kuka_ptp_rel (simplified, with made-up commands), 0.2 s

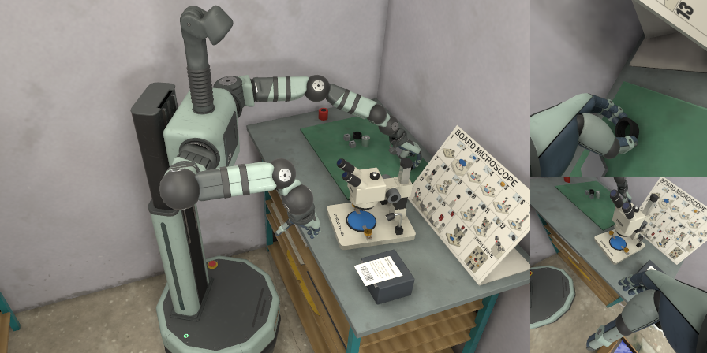R joints 162 57 27 107 64 -49 -75, 379 -307 253, -48 5 -88, 71 60 -35, 81, tips 13 -10 103, 18 89 104, 3 90 105, -11 90 102. L joints 94 20 41 40 32 -9 -35, 710 316 28, -1 0 -100, -97 -25 1, 26, tips 13 -19 104, 20 -57 105, 5 -58 105, -8 -34 51. Torso joints 705. Base. Camera 527 -1217 1209, -18 75 -64, 98 20 -4

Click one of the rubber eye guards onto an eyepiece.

L: PTP_REL {A1 1.78, A2 0.53, A3 -0.05, A4 1.62, A5 0.88, A6 -0.01, A7 0.03}
L: GRIP(11.6)
L: SET_ring({ring_x 0.0, ring_y 0.0, ring_z -1.5})
